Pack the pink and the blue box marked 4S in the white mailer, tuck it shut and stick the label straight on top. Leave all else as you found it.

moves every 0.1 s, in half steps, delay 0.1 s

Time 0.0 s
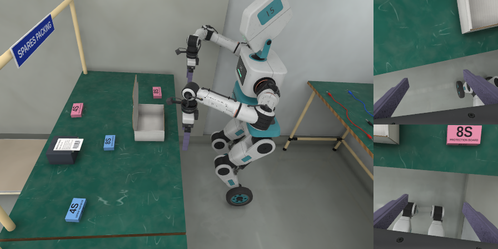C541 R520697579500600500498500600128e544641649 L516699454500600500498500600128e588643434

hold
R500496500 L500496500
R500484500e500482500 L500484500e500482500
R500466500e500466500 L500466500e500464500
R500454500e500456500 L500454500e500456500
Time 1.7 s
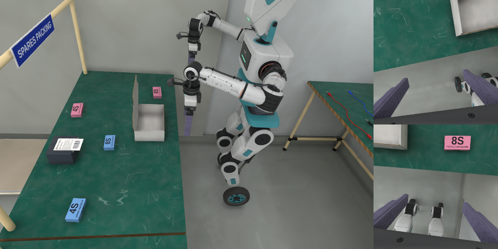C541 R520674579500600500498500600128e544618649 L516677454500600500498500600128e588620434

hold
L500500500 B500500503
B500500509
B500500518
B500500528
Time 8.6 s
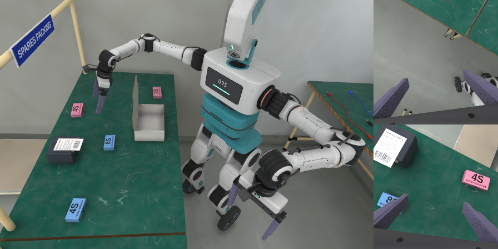C541 R395696504467594493465494594128e460635572 L565677344500600500433500575128e632620375

R413544572492512514500e511510526
R414544570492514514500
R420544570492512511500
R429540564492510511500
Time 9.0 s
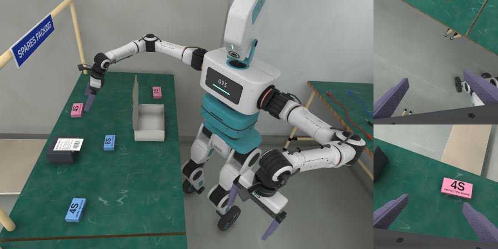C541 R378705518458590492474497596128e461637575 L565677344500600500433500575128e632620375

R445532549493508510500
R462522534497506508500
R480512517
hold
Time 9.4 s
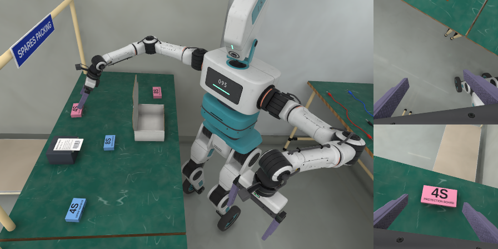C541 R366712530452587490480500598128e461639575 L565677344500600500433500575128e632620375

hold
hold
hold
hold
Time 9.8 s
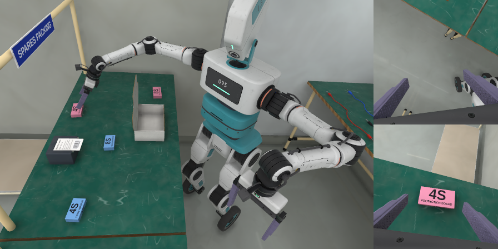C541 R365712530451587490480500598128e461640575 L565677344500600500433500575128e632620375

R490524500
R479548501
R476554502
R480546500
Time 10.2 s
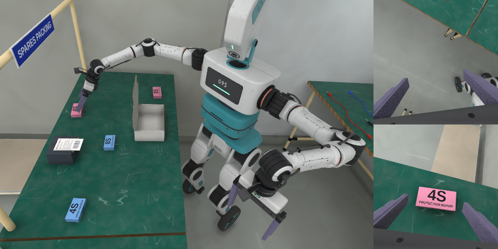C541 R362719530451587490480500598128e460641572 L565677344500600500433500575128e632620375

R487536500499500502500
R490530500
R493528500
R494524498
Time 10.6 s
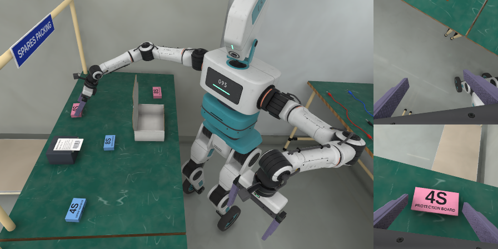C541 R359728530451587490480500598128e458646566 L565677344500600500433500575128e632620375

R497514500
hold
R500500500
hold
R500500500500500500497
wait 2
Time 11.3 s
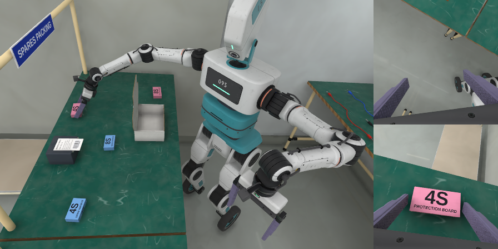C541 R359729530451586490480500598128e457647565 L565677344500600500433500575128e632620375

hold
R500500500500500500497
hold
R500500500500500500497
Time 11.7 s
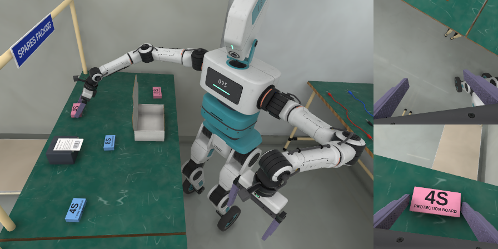C541 R359729530451586490480500598122e457647565 L565677344500600500433500575128e632620375

hold
R500500500500500500497
hold
R500500500500500500497
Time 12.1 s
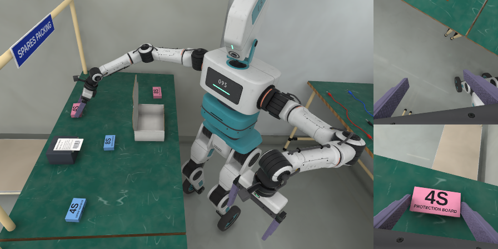C541 R359729530451586490480500598116e457647565 L565677344500600500433500575128e632620375

hold
R500500500500500500497
hold
R500500500500500500497
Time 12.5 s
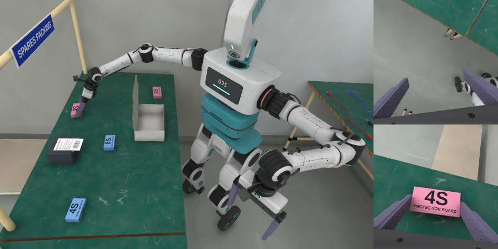C541 R359729530451586490480500598110e457647565 L565677344500600500433500575128e632620375

hold
R500498500
R498484499
R501466496
R511454478500496500500
R523448457501490498500
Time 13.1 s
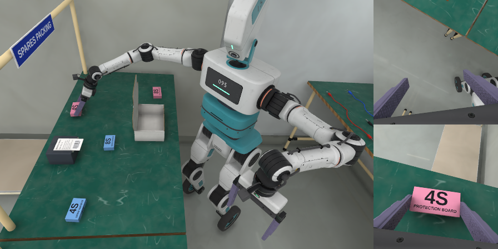C541 R359725529451587490480500598110e458644567 L565677344500600500433500575128e632620375

R534452428500484497500
R543460410500480497500
R548466401501478498500e492482487
R549468399501478498500
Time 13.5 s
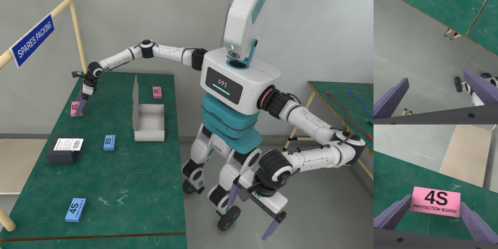C541 R366716516453587485469500595110e458642568 L565677344500600500433500575128e632620375

R548468401500478497500
R548468401498480499500
R549466399500480500500
R549466399500478500500
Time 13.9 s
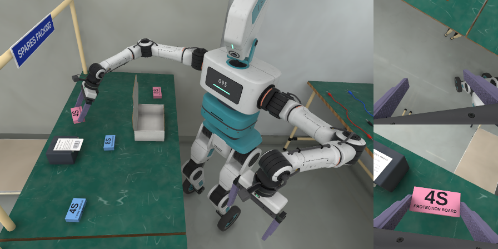C541 R376709494457588478455500589110e456639563 L565677344500600500433500575128e632620375

R548468401498478499500
R549468402498478499500
R549468402499478502500e491484453 Le502500501
R548466401499478502500
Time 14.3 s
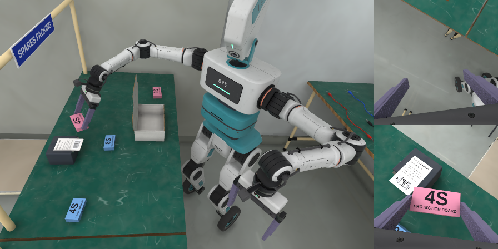C541 R387702472461588471441500580110e454637554 L565677344500600500433500575128e632620375

R546468407497480500500
R540472417497482500500
R532478434499486502500
R525484451499490502500
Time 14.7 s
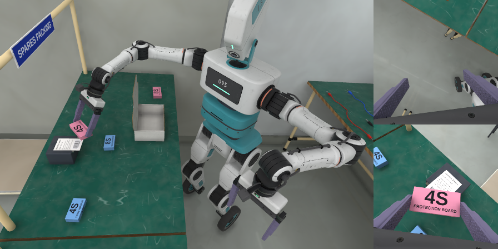C541 R397695452465587465429500570110e452634544 L565677344500600500433500575128e632620375

R513490472
hold
R500498500500498500500
hold
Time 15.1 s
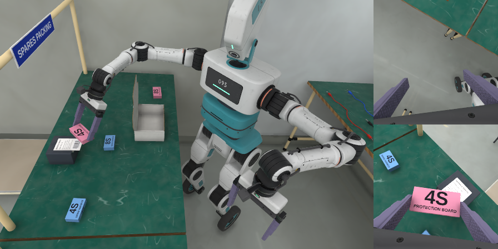C541 R400692445466587463426500567110e452634539 L565677344500600500433500575128e632620375

hold
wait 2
B500500498
B500500490
B501500480
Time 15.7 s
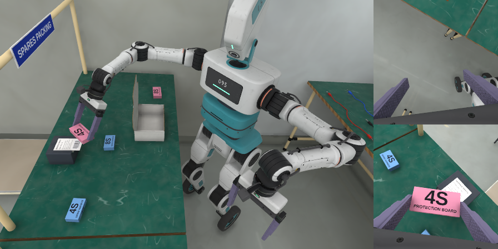C541 R400692445467587463425500567110e452634539 L564677344500600500434500575128e632620375

R498502503 B503500469
R498502503 L497500500 B504500459
B504500449
B505500441
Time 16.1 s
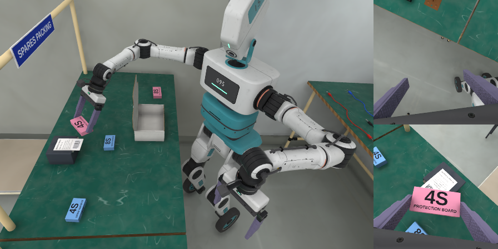C541 R395693461463587466432500573110e455634550 L550677345500600500440500580128e619620371

R500498503 L499498502 B506499435
R500500503500502500500 B506499430
B506500426
L499500502 B507500423
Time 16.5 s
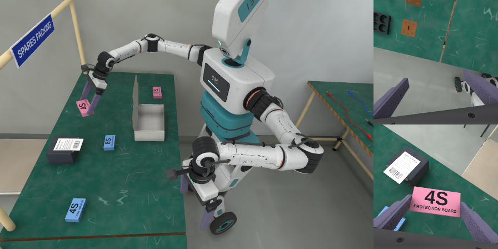C541 R389693496457587474448500585110e465634572 L517677352500600500457500590128e591620364

B507499422
B507499422
B506500424
B506500427
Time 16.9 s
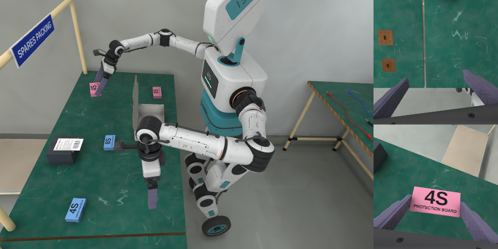C541 R390693540452587485470500595110e482634596 L481677370500600500480500598128e555620363

B506500432
L501500498 B506500439
R498500499 B505499446
B504499455
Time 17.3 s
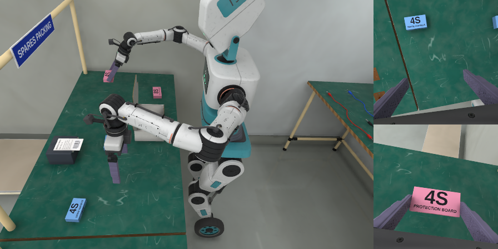C541 R402693580450587496492500600110e506634615 L451677394500600500503500600128e519620372

B503500464
R500498497 L501500498 B502500474
B501500485
R500498497 L502500497
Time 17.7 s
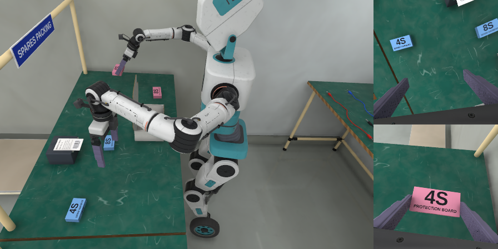C541 R409693596450587501502500600110e514634619 L441677406500600500512500599128e509620376

hold
hold
hold
hold
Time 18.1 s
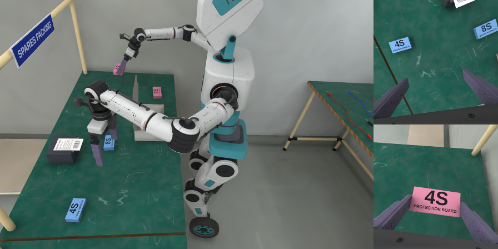C541 R410692597450587501502500600110e515634619 L440677406500600500513500599128e508620376

L493510492496510499460
L483520482490524500460
L474532475484536498460
L467540470481544496460
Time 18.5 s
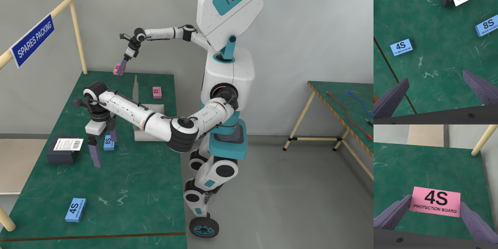C541 R410692597450587501503500600110e515634619 L439679404500600497521503598118e507620377

L463546467478552493480
L459548461476556492500
L457548460476556489500e465504529
L459548461477556487500e464506531
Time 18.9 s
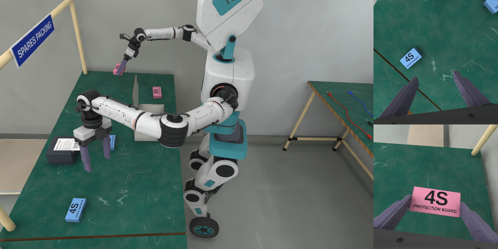C541 R410692597450587501503500600110e515634619 L431688397501598480556516581076e500621382

L459548461476556485500e462512534
L459550461476556482500e462514537
L458548463474554481500
L458546463474552478500
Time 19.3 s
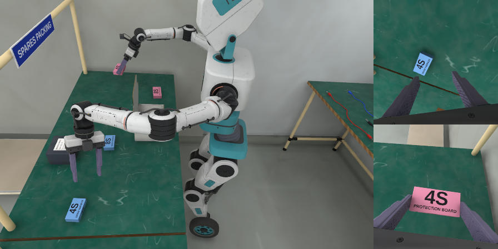C541 R410692597450587502503500600110e515633619 L422699389501593463586518547076e491624390

L462542464477548477500
L466538469480542477500
L474530475484532481500
L480522483488522486500
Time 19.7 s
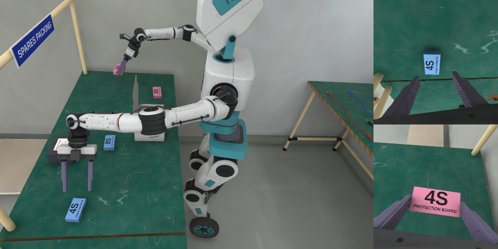C541 R410692597450587502503500600110e515633619 L413709381501585447599506511076e483630400

L489510492495512494500
hold
hold
L500500500499500502500
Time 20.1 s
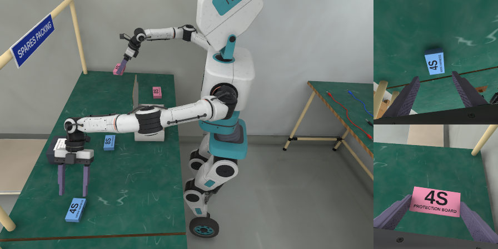C541 R410692597450587501503500600110e515633619 L411712379501582443600499500076e480633404

hold
hold
L501500498
hold
L501514496500500500497
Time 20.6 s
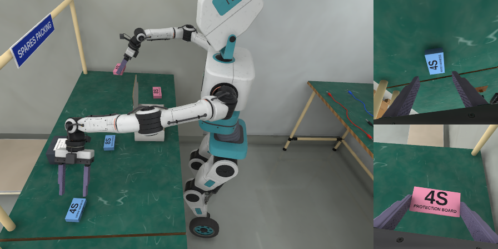C541 R410692597450587501503500600110e515633619 L411712379500582442600500500076e481633404

L503540490
L505554486
L504554488
L501544488500502500497
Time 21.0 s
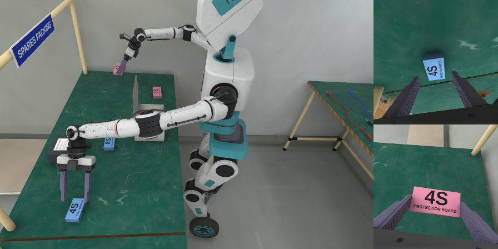C541 R410692597450587501503500600110e515633619 L411722376500582442600500500073e480639404

L500534490500502500497
L500528493502500501497
L500528493502500501497e494512508
L499520494500500500497
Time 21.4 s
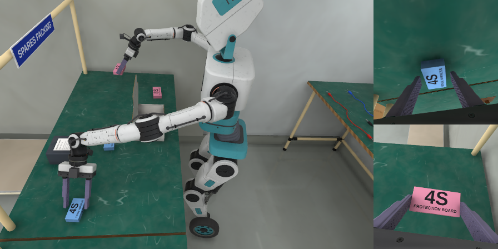C541 R410692597450587501503500600110e515633619 L412728374500582443600500500067e480642405

L500508497500500500497
L501502498500500500497
L500500500500500500497
L500500500500500500497
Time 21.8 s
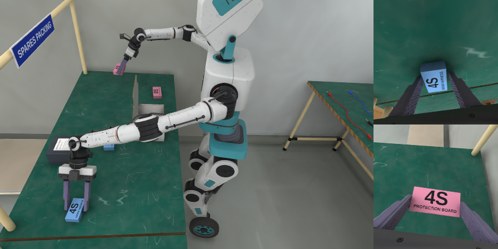C541 R410692597450587501503500600110e515634619 L412730374500582443600500500061e480643406

L500500500500500500497
L500500500500500500497
L500500500500500500497
L500500500500500500497
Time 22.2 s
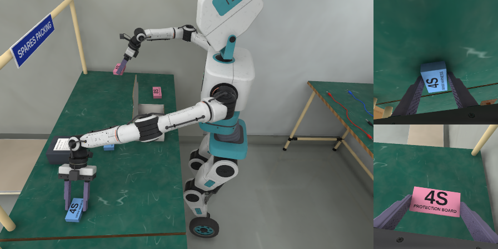C541 R410692597450587501503500600110e515634619 L411730374500582443600500500055e480643406

L500500500500500500497
L500500500500500500497
L500500500500500500497
L500500500500500500497
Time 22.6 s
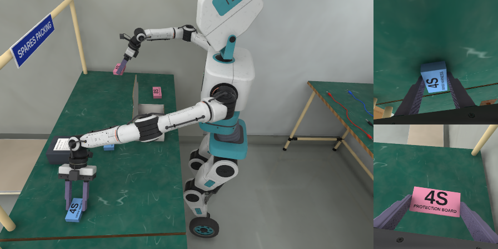C541 R410692597450587501503500600110e515634619 L411730374500582443600500500050e480643406

hold
L500500500500500500497
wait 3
L500488500500500500497
L500472500
L501458516503510500500
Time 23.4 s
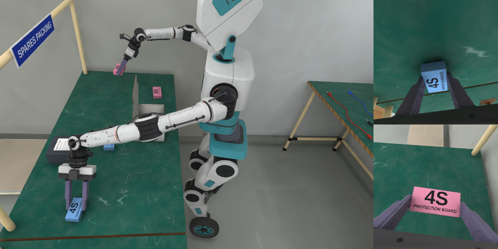C541 R410693597450587501503500600110e515634619 L411728374500582443600500500049e480642406

L500448540508522496500e521460459
L499448567512538494500
L498454592513550492500
L500462606512558494500
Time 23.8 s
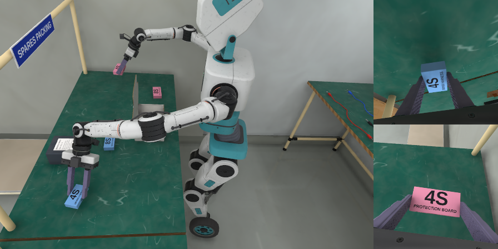C541 R410692597450587501503500600110e515634619 L411717385490586449598498478049e484634398

L501464608512562497500
L501464608511562498500
L501464608508562499500e516474485
L501464608504562501500
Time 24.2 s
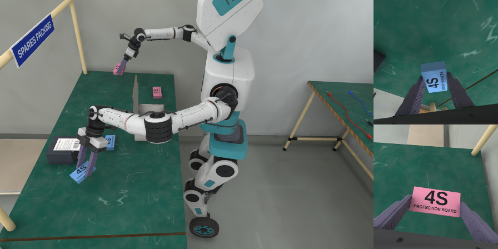C541 R410692597450587501503500600110e515634619 L411709408472589465577500436049e489628391

L501462608502562504500
L499460607501560508500
L499462607500560510500
L500462603497558510500e499484504
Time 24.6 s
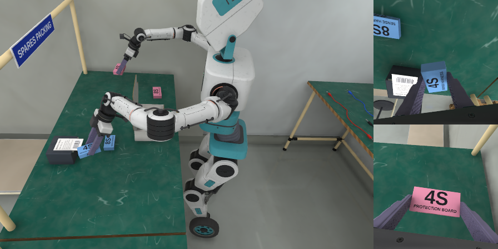C541 R410692597450587501503500600110e515634619 L412701432455588483540503408049e491624390

L502466594496552512500e497484508
L501472578496542512500e497488508
L501478561497532510500e496490509
L501486536498520506500e499498502
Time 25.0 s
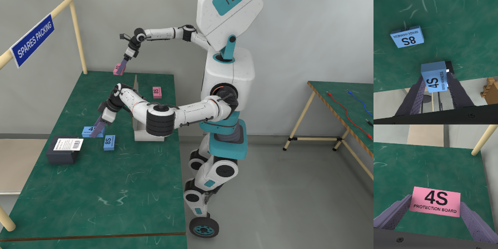C541 R410693597450587501503500600110e515634619 L412694451444583498504501400049e491621391

L500494513
hold
L501502498500500500500
hold
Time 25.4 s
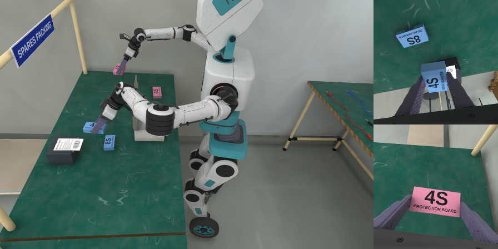C541 R410692597450587501503500600110e515634619 L412692454443582501498500400049e490621392

hold
B494500503
B480500511
B464499519
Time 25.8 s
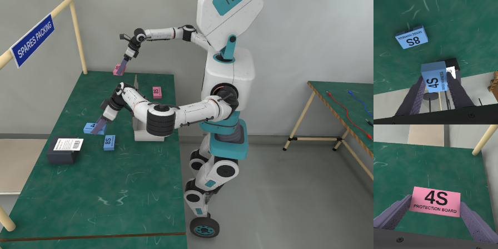C541 R410693596450587501502500600110e515634619 L414693453443582501499500400049e491621391

B454499524
R502494497 B453499524
R498500499 B460499521
R499502502 B475500514
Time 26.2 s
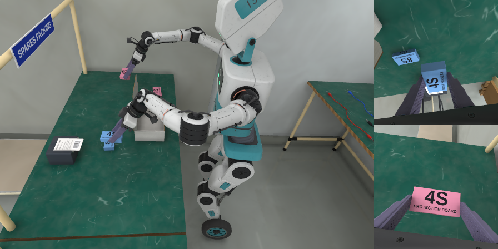C541 R424692582450587498495500600110e525633613 L437692440443582497506500400049e516621385

B491500505
hold
hold
R500500500
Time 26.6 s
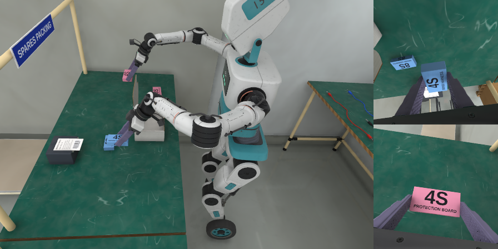C541 R426693580450587497493500600110e529633612 L442693438443582496507500400049e526621383

hold
hold
hold
R524498501
